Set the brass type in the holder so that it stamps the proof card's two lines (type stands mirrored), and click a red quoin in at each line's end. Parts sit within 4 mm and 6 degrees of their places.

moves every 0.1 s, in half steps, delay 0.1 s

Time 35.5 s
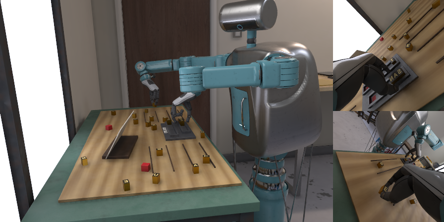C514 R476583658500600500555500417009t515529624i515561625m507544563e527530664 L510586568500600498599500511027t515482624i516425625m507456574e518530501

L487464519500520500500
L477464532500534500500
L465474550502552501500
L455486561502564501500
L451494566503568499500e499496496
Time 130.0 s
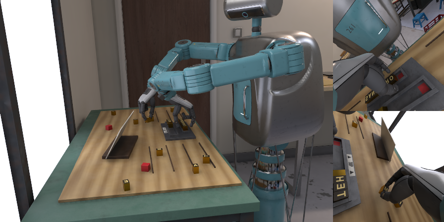C514 R470583577500600500427500432009t516529624i516561625m506545564e521509653 L513585548500600501401500486027t515482624i515425625m507456574e522528488

L486466466502486501500
L475466441504476501500
L465476415504464501500
L458488396506456500500e527494391
L455496386508452502500m500500501e536496388
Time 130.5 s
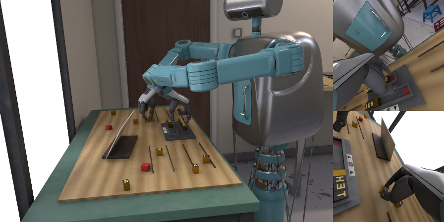C514 R470583577500600500427500432009t516529624i516561625m506545564e521509654 L506577530498600504408500460027t515482624i515425625m507456574e525524467

L454500384505450504500e544498397
L454500384505450504500e549500409
L453500386505452504500e549498421
L455500386505452504500e549498432
L455500386504452506500e549498440
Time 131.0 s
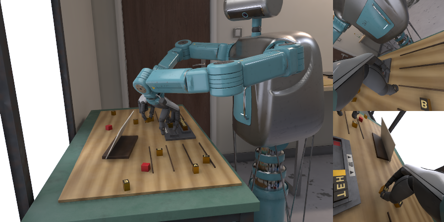C514 R470583577500600500427500432009t516529624i516561625m506545564e521509654 L493577500492599508435501424027t515482624i515425625m507456574e538523444

L455502386502450507500e544498449
R503498499 L455502386502450507500e541500457
R509486492502506501500 L453500386502452507500e534498467
R520474483503514499500 L455500386502452507500e530498474
R539472471504528495500 L456500389502452507500e523500480
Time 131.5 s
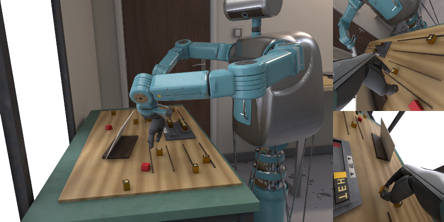C514 R473581576501600501424501435009t516529624i516561625m506545564e521508653 L481577469483598505475500403027t515482624i515425625m507456574e548523433

R554478457505538491500 L454500388500450506500e514500488
R568488446508548490500 L452502388499450508500e511500493
R574492442508554490500 L454504390498452508500
R570498445506552489500e463492419 L459510400498456508500
R561502455503546490500e470494423 L464516417498462506500
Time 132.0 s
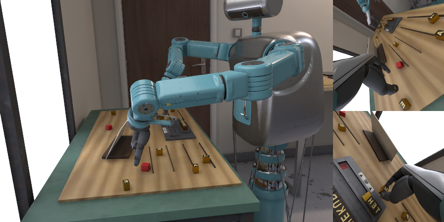C514 R490577563510599504404511473009t516529624i516561625m506545564e513505638 L469578440477597496519501402027t515482624i515425625m507456574e549524432

R544506468502534492500e480498445 L475516441499474504500
R528508480500520494500 L484514465497484503500
R514508490499510497500 L491508482497492501500
R506504496501504498500 L496504492
L497502497
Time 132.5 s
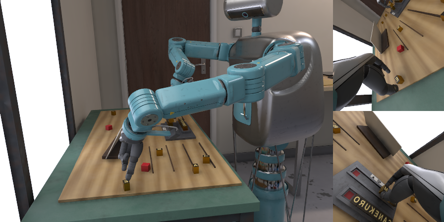C514 R498579557515599502402515490009t516529624i516561625m506545564e510506629 L465581430476597492533500406027t515482624i515425625m507456574e546525435

R500500500500500500500t502511497m500500499
hold
hold
hold
R500508500 L499512504500498500500t500497500i500502500
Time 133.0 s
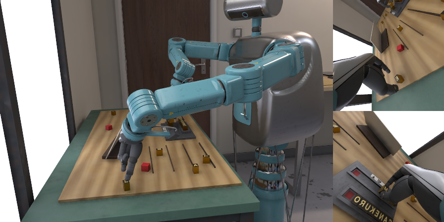C514 R498579557515599503402515491009t516529624i516561625m506545563e510506629 L465581430476597492533500405027t515482624i515425625m507456574e545525436

R500514500500502500500 L496524507t500495500i500505500
R500516500 L496530505
R500514500 L496528505t500496500i500505500
R497512501 L499522502t500496500i500505500
R496508501 L500514500499500502500t500496500i500505500
